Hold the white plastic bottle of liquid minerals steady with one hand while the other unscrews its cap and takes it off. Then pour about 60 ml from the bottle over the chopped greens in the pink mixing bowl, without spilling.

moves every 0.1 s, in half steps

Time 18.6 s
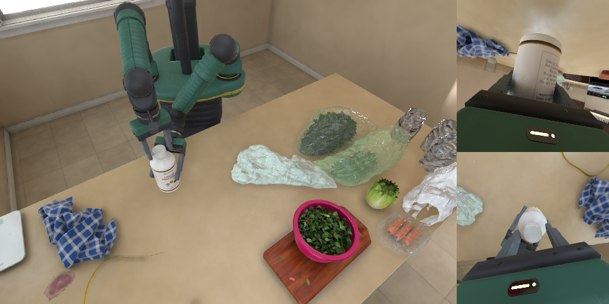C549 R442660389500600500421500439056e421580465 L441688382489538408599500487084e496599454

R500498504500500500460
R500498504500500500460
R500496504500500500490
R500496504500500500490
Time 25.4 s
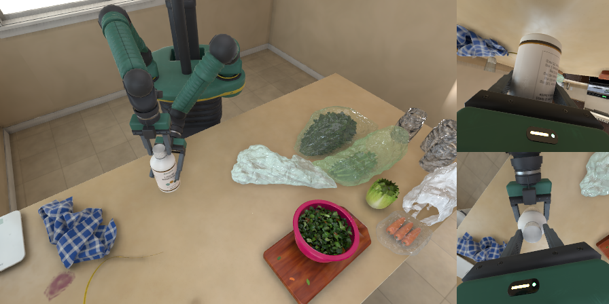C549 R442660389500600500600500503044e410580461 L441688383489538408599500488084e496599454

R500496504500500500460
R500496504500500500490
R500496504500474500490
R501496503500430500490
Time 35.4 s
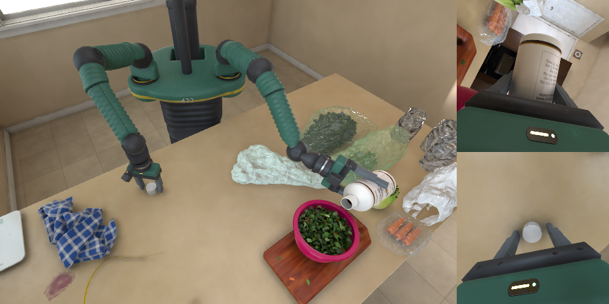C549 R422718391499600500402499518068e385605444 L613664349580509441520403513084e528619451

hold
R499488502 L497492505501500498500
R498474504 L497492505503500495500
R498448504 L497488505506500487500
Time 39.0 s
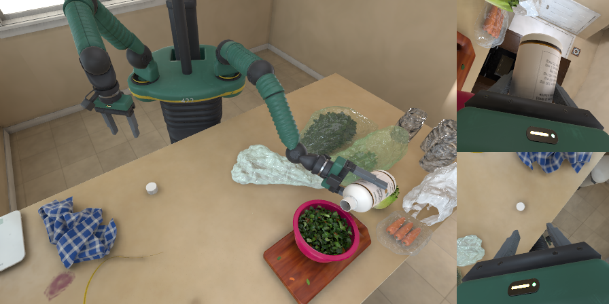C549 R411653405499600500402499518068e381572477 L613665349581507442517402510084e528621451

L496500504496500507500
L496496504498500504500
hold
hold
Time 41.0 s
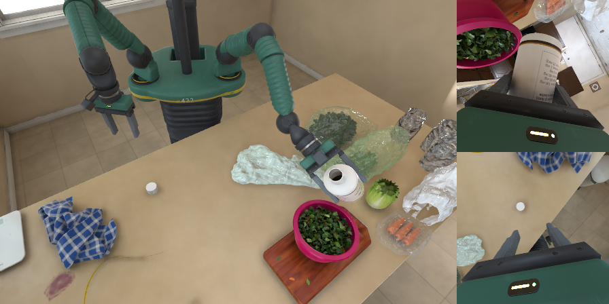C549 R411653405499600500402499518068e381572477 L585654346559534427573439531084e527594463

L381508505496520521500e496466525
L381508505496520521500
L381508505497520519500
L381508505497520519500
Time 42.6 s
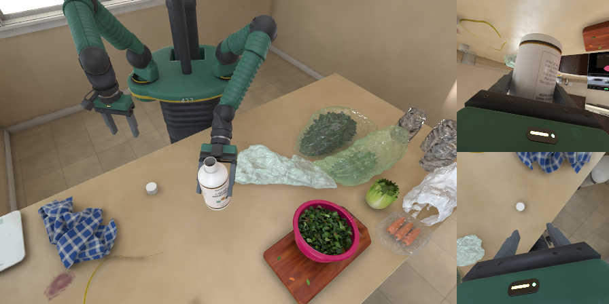C549 R411653405500600500402500518068e381572477 L486664350487540409598494483084e530590467

L416556507497516514500e522576455
L443580507497510510500
L470594505499506506500
L488594505
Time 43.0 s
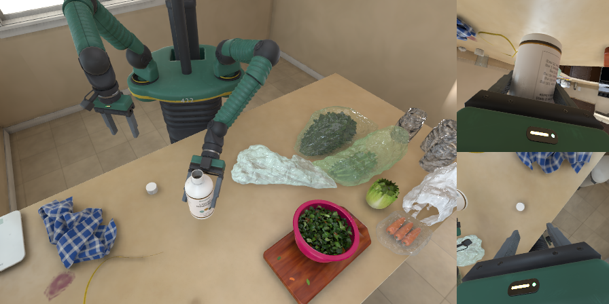C549 R411653405500600500402500518068e381572477 L475681350478538410597500476084e534606459

L499584506
L502572505
L502556505
L502544505
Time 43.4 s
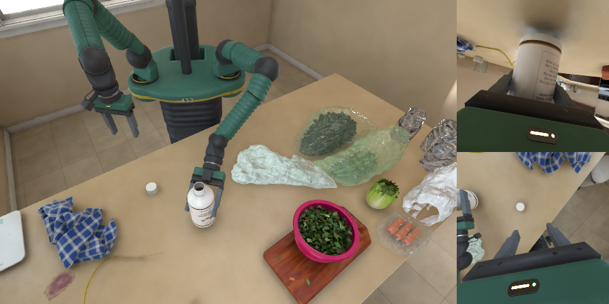C549 R411653405500600500402500518068e381572477 L476696351478538410597500476084e535619454

L500528504
L500514504e504522497
L500502504
hold
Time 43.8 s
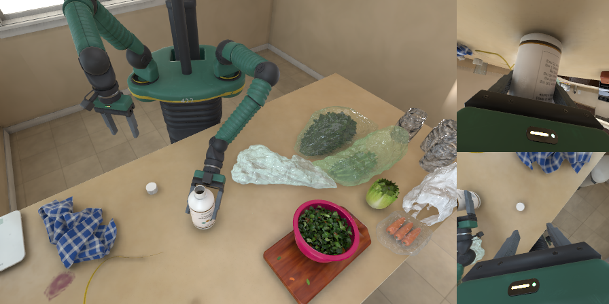C549 R411653405500600500402500518068e381572477 L476700351478538410597500476084e535624453

hold
hold
hold
hold
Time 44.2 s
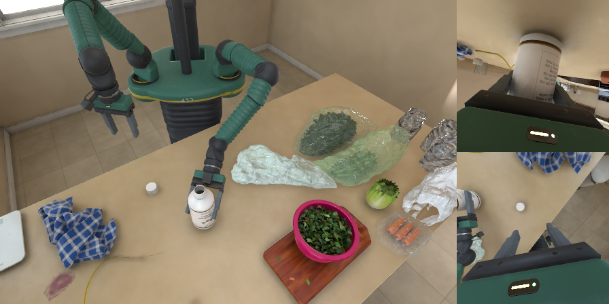C549 R411653405500600500402500518068e381572477 L475700351478538410597500476084e535624453

L504496502
L504496500
hold
hold
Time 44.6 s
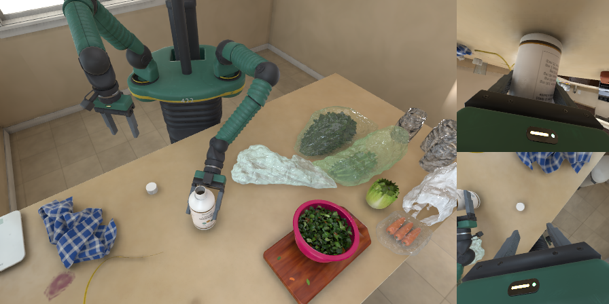C549 R411653405500600500402500518068e381572477 L476700351478538410597500476084e535624454

hold
L498496504500500500526
hold
hold
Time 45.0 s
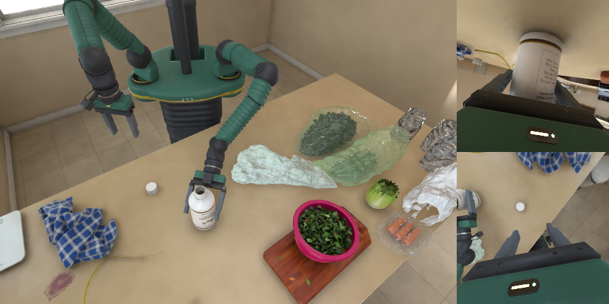C549 R411653405500600500402500518068e381572477 L476700351478538410597500476106e535624453

hold
L501498503
hold
L502494510
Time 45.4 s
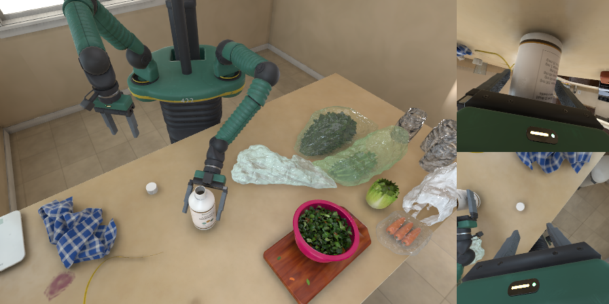C549 R411653405500600500402500518068e381572477 L476700351478538410597500476110e535624453

L504488522
L511478546
L518468572
L520454589
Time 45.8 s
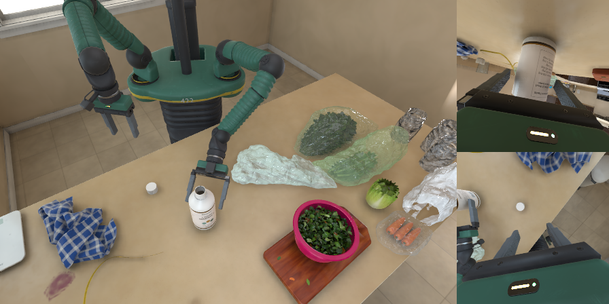C549 R411653405500600500402500518068e381572477 L479695362478538410597500476110e539618457

L521444591e538442548
L519430581
L516416566
L511414550
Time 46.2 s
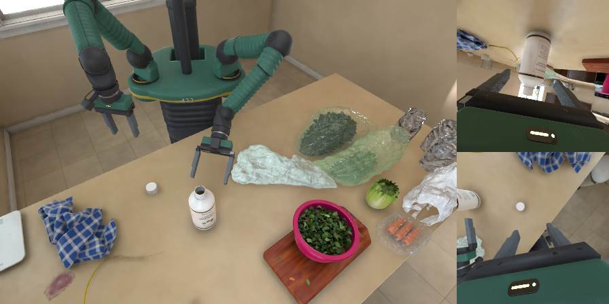C549 R411653405500600500402500518068e380572477 L483680378478538410597500476110e545603469

L506424537
L504442524e498454539
L504460515e501474525
L503478508e500486513
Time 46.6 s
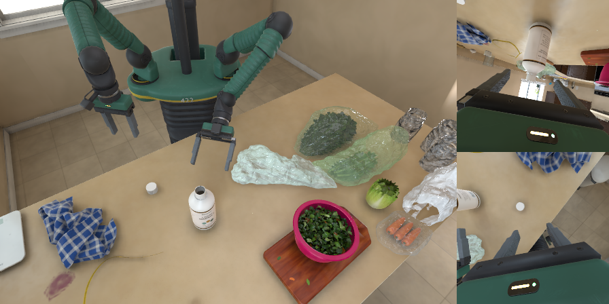C549 R411653405500600500402500518068e380572476 L483670382478538410597500476110e545591478

L502488505e497494505
hold
L499496502
hold
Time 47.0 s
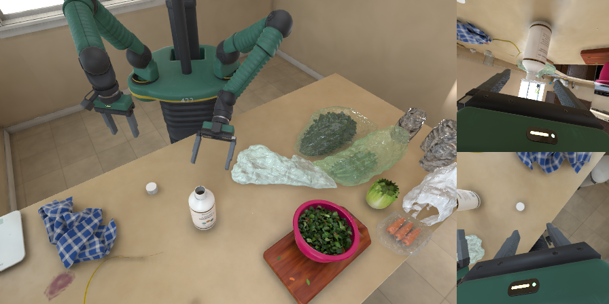C549 R411653405500600500402500518068e381572477 L484669382478538410597500476110e545590479

hold
hold
hold
hold
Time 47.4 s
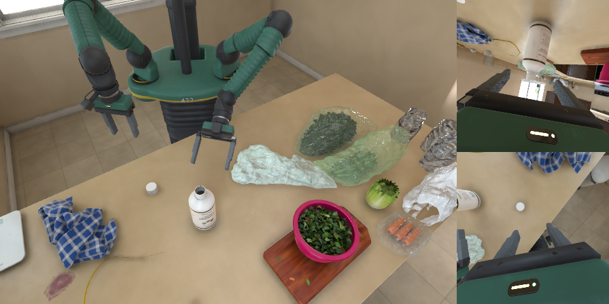C549 R411653405500600500402500518068e380572477 L484669382478538410597500476110e545590478

hold
hold
hold
hold
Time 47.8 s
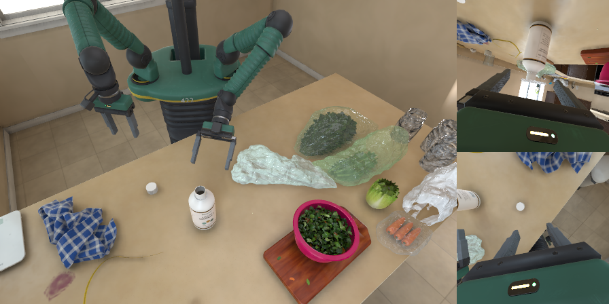C549 R411653405500600500402500518068e380572477 L484669382478538410597500476110e545590478

hold
hold
hold
hold
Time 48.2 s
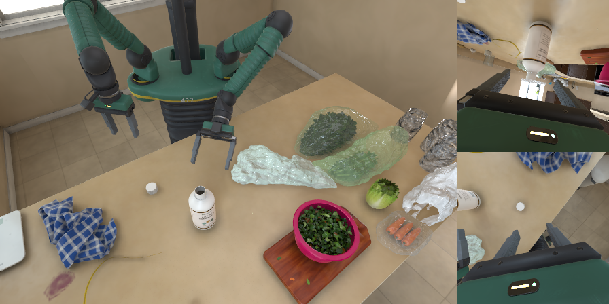C549 R411653405500600500402500518068e380572477 L484669382478538410597500476110e545590478

hold
hold
hold
hold
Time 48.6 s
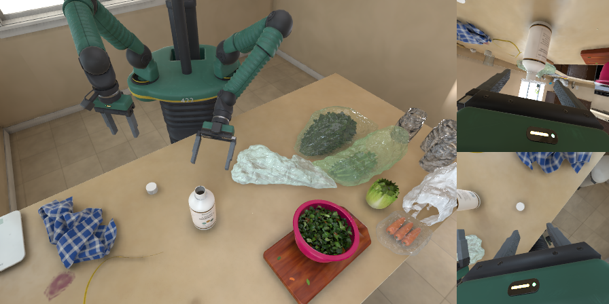C549 R411653405500600500402500518068e380572477 L484669382478538410597500476110e545590478

done
